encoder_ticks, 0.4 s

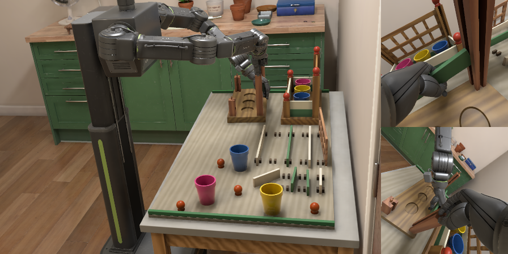R joints 81 -9 -94 55 109 -50 -42, 500 217 238, 2 5 -100, -9 99 4, 3, tips 11 32 104, 19 44 103, 5 50 104, -9 36 47, -19 35 43. L joints 52 69 -88 100 37 -24 72, 498 302 96, 3 -30 -95, -100 -7 -1, 0, tips 14 -51 97, 17 -68 108, 4 -34 101, -10 -57 102, -23 -58 92. Torso joints 796. Base. Camera 780 -1673 910, -27 86 -43, 96 26 -10
2975,1947,977,2671,3287,1483,1571,3,11,32,104,19,44,103,5,50,104,-9,36,47,-19,35,43,2639,2831,1051,3190,2464,1770,2866,0,14,-51,97,17,-68,108,4,-34,101,-10,-57,102,-23,-58,92,796,0,0,2048

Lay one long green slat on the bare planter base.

2964,1943,974,2659,3288,1482,1560,0,14,48,98,19,42,102,5,43,102,-9,37,47,-18,35,43,2665,2841,1033,3186,2535,1795,2823,0,16,-59,92,17,-67,108,4,-33,101,-10,-57,103,-23,-57,92,796,0,0,2048
